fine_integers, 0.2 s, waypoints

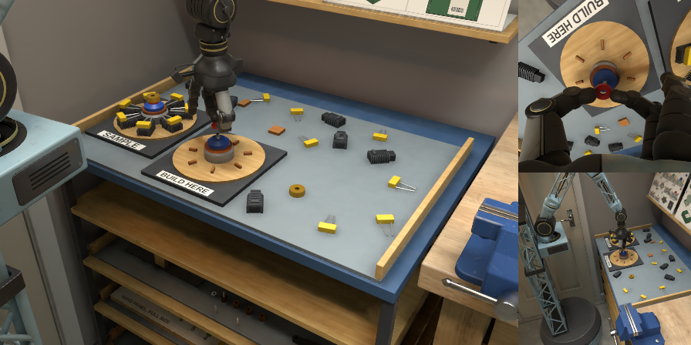R 566 -140 116, 0 0 -100, 63 77 0, 20, tips 0 -25 158, 30 101 173, 0 19 160, -30 101 173. Camera -413 -760 718, 75 39 -54, 46 -89 0
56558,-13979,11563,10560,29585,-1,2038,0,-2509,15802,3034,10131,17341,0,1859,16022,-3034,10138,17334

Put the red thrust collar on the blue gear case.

56675,-13779,10052,10557,29590,5,584,0,-2176,15666,3034,10094,17361,0,1346,15814,-3034,10101,17354
